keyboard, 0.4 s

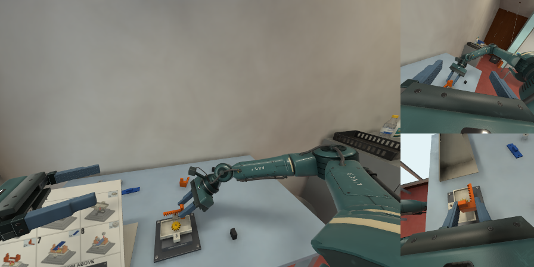R -67 445 348, -73 67 -15, -22 -1 98, 35. L -220 195 209, 83 7 55, 55 -12 -82, 110. Base. Camera 1359, 0 39 92, 100 0 0

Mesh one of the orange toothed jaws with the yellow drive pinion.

R> d12 f13 s7 x35
